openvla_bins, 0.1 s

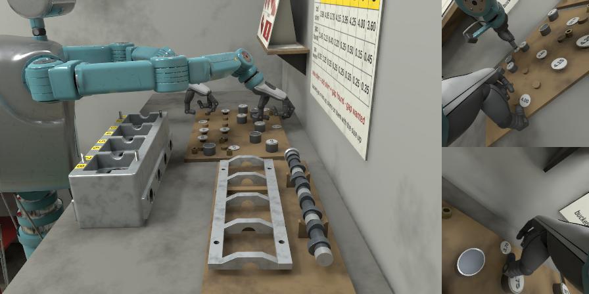R 177 -84 1232, 9 93 37, 98 -1 -20, 23, tips 16 20 107, 17 74 107, 6 44 74. L -67 -111 1325, 8 92 37, -100 7 4, 23, tips 17 -20 106, 17 -74 107, 6 -43 74. Base. Camera 430, -4 -93 -38

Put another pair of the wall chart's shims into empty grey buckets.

129 132 131 128 128 128 61 128 128 128 128 128 128 128 128 128 129 133 129 128 128 128 62 128 128 128 128 128 128 128 128 128 128 128 128
